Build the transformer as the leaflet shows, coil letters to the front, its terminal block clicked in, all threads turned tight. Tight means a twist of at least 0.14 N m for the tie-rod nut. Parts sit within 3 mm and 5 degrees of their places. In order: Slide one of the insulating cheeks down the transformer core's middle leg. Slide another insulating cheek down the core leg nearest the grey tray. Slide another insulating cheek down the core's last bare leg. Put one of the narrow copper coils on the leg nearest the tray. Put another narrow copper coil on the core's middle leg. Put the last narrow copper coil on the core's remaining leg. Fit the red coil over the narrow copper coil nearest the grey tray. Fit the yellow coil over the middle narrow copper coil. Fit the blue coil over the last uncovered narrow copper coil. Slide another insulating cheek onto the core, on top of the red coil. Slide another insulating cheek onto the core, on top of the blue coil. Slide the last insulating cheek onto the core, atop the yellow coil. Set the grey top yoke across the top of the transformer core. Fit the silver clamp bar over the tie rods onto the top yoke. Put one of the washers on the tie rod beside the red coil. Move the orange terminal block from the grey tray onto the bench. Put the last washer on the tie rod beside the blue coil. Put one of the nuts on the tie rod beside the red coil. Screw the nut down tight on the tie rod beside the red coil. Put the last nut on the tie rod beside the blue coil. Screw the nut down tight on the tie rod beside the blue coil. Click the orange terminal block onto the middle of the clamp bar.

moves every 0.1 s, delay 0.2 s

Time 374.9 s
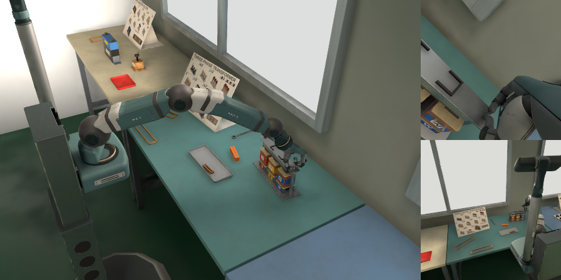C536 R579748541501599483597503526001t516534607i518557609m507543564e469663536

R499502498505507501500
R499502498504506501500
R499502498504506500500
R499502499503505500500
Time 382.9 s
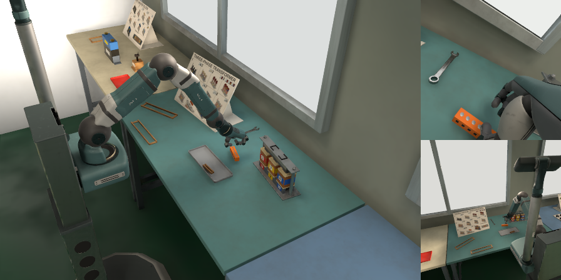C536 R524770610496598518597500523019t517523606i517571608m507543574e453647566

hold
hold
R501512500
R502523500
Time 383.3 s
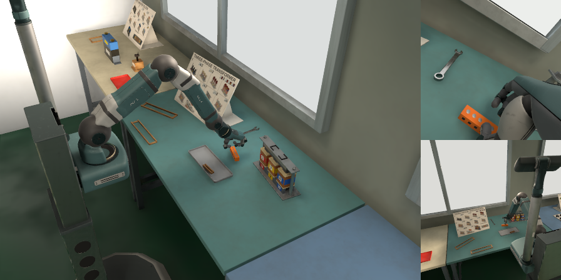C536 R523772611495598519597500523019t517523606i517571608m507543574e454649567

R502525500
R500520500
R499511500
hold
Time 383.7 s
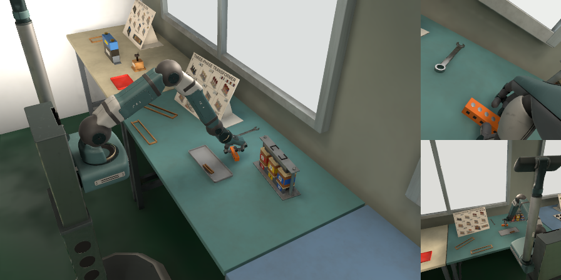C536 R523782611495598518597500523019t517523606i517571608m507543574e457656569

hold
Rt501506500i501494500
Rt501512500i502488500
hold
Rt500500499i500500499
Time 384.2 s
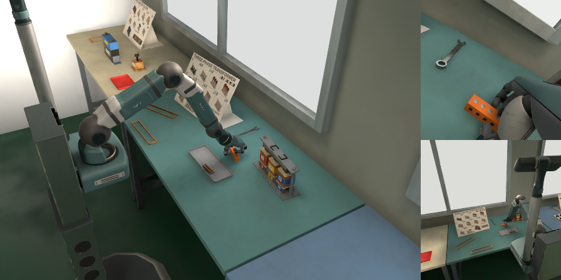C536 R523783611496598519597500523015t517525606i517568608m507543574e458657569

Rt500500498i500500497m500500497
Rt500501498i500498497
Rm500500497
Rt500504499i500495499m500500497
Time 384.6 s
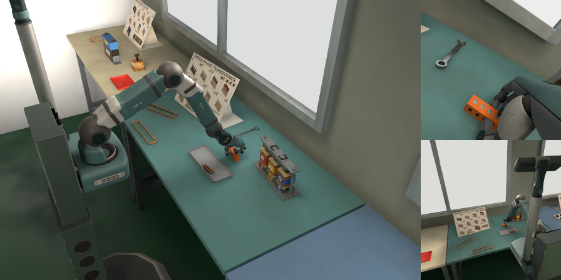C536 R523783611495598519597500523009t517529606i518564607m507543572e458657569

Rt501505499i501495499m500500497
Ri501495499m500500497
Ri501494498m500500497
R501497499t500505498m500500497
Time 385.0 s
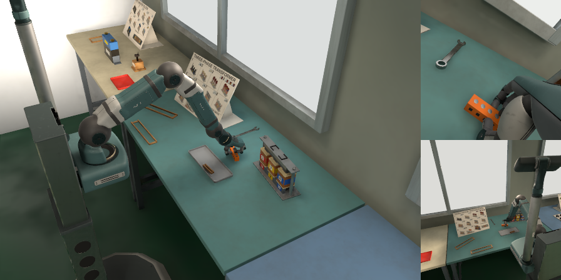C536 R523783611495598519597500523008t517530606i518563607m507543569e458657569

R503483497t500506498m500500497
R506467494
R512456489498500499500m500501498
R517452484497499499500
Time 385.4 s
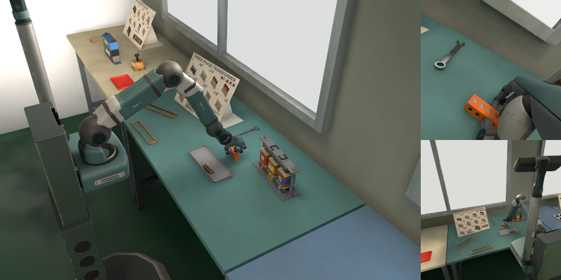C536 R524780610496598518597500523008t518530606i518563608m507544565e457654568

R521451480495498498500
R524453478494497498500
R527456475493496498500
R530461472492496497500
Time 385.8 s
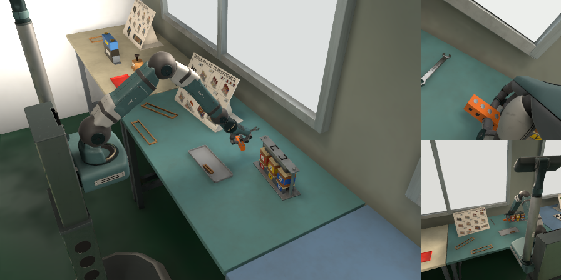C536 R532758603498599513597499525008t518530606i518563608m507544564e451641560

R534467468491495497500
R536473466490494497500
R538481464490494497500
R538488464491495497500
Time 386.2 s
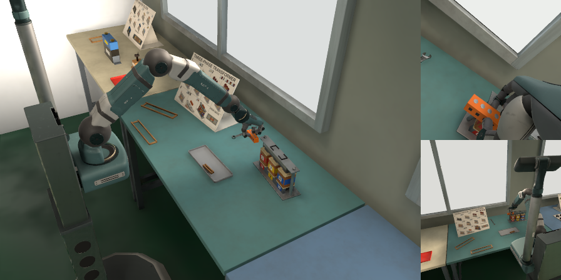C536 R543743592501600502595498531008t518530606i518563608m507544564e450638555

R535496467492496498500
R529502471494497499500
R522506478496499499500
R516507484
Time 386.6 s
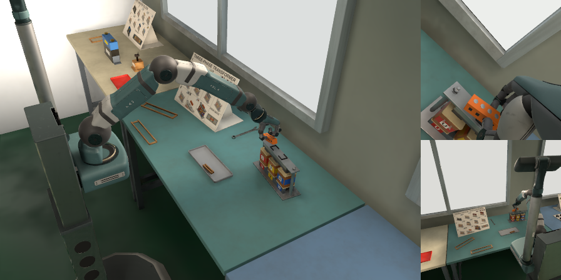C536 R559737577505599489592500538008t518530606i518563608m507544564e456643550

R508505491
hold
R500499499500500499500
hold
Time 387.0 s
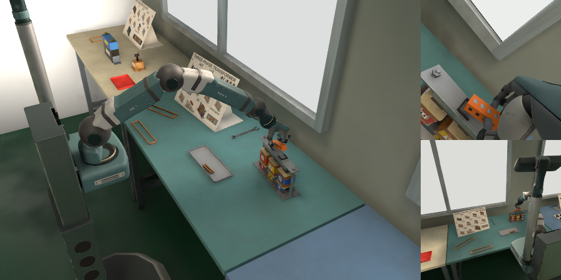C536 R567740570505599485592501539008t518530606i518563608m507544564e461649547

R500500500
R500503500
R500505500
R500505500
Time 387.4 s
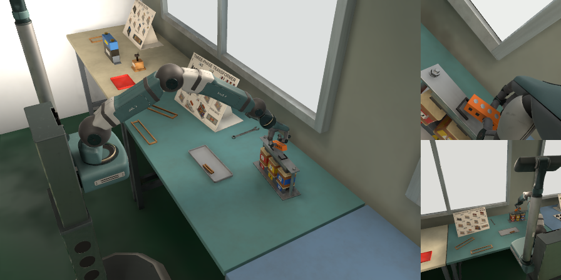C536 R567740569506599485592500539008t518530606i518563608m507544564e460648547

R501505500
R501506499
R500505499
R500505499
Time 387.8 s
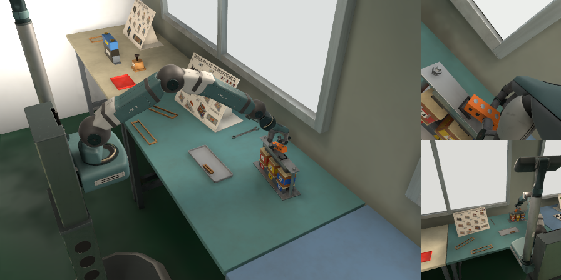C536 R567742569506599485592500539008t518530606i518563608m507544564e461650547

R500505499
R501506499
R500506499
hold
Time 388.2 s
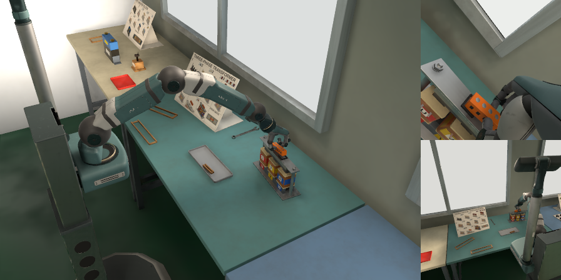C536 R567745569506599485592500539008t518530606i518563608m507544564e462651547

R500502500
hold
hold
Rt501508497i502492497
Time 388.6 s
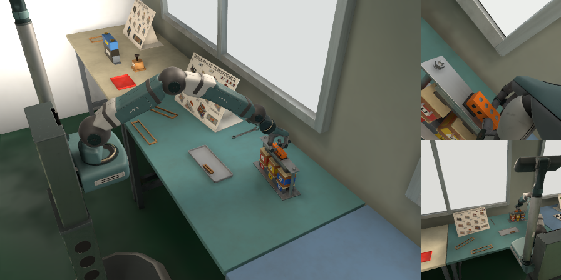C536 R567746569506599485592500539008t517530606i518563608m507544564e462652547

Rt501515493i503485493m500500501
Rt502522488i504479487
Rt503523487m500501500
Ri504478486
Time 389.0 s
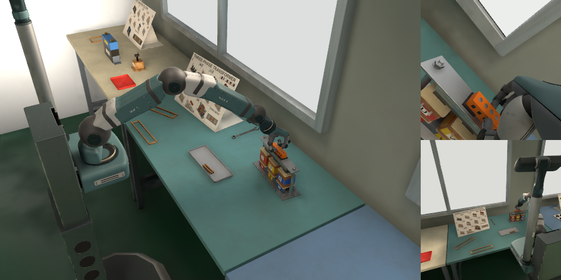C536 R567746569506599485592500539008t518530606i519563608m507545564e462652547

R500503500m500500499
R500505499500501501500
R500507499
R500509499500500500500
R500511499
R500513499
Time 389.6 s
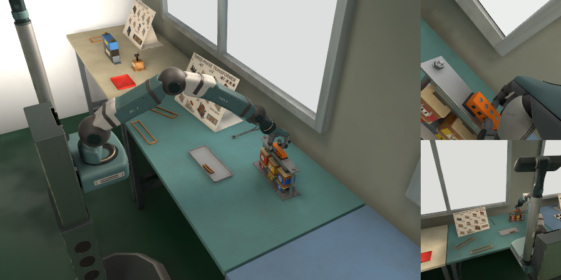C536 R567746569506599486593500538008t517530606i518563608m507545563e463652547

R500515499
R501517499
hold
hold
